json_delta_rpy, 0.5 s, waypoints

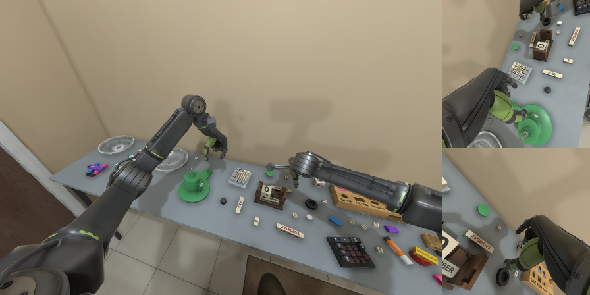R 628 -132 118, 14 -29 -95, 99 8 13, 44, tips 15 6 125, 15 87 125, 7 43 74, -10 40 66, -21 40 59. L 538 206 210, -27 8 -96, -70 66 25, 37, tips 15 -11 124, 15 -82 126, 6 -44 74, -10 -40 66, -21 -39 60. Base. Head 17 36. Camera 108 48 599, 77 23 -60, 30 -95 1

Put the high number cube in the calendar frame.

{"right": {"position": {"x": 71.2, "y": -110.2, "z": -59.1}, "rotation": {"roll": -7.5, "pitch": -7.9, "yaw": 6.1}, "thumb": {"thumb_x": -0.1, "thumb_y": 0.1, "thumb_z": 0.0}, "index": {"index_x": 0.0, "index_y": 0.2, "index_z": 0.0}, "middle": {"middle_x": 0.0, "middle_y": 0.2, "middle_z": -0.4}, "ring": {"ring_x": -0.1, "ring_y": -0.5, "ring_z": 0.4}, "little": {"little_x": 0.3, "little_y": 0.0, "little_z": 0.2}}, "left": {"position": {"x": -0.1, "y": 0.6, "z": -0.3}, "thumb": {"thumb_x": 0.0, "thumb_y": 0.2, "thumb_z": 0.0}, "index": {"index_x": 0.0, "index_y": -0.9, "index_z": 0.0}, "middle": {"middle_x": 0.0, "middle_y": -0.2, "middle_z": -0.6}, "ring": {"ring_x": 0.0, "ring_y": 0.0, "ring_z": -0.2}, "little": {"little_x": 0.5, "little_y": -0.1, "little_z": -0.1}}, "base": {"forward": -0.1, "left": 0.0, "turn_left": 0.0}, "head": {"pan": 0.0, "tilt": -0.1}}
